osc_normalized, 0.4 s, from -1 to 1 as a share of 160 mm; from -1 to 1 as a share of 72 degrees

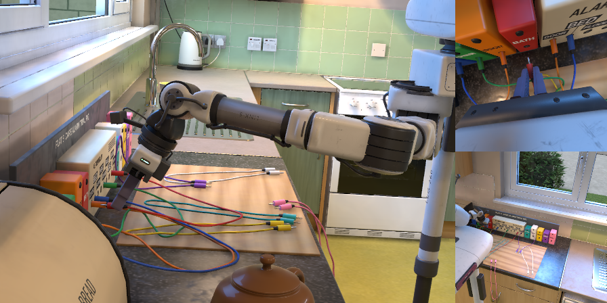R 847 212 78, 47 -1 -88, -2 -100 0, 10. Base. Camera 705 1407 456, -4 -97 -22, -100 3 7

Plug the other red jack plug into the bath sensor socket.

[0.055, 0.001, -0.008, 0.000, 0.000, 0.000, 1.00, 0.000, 0.000, 0.000]
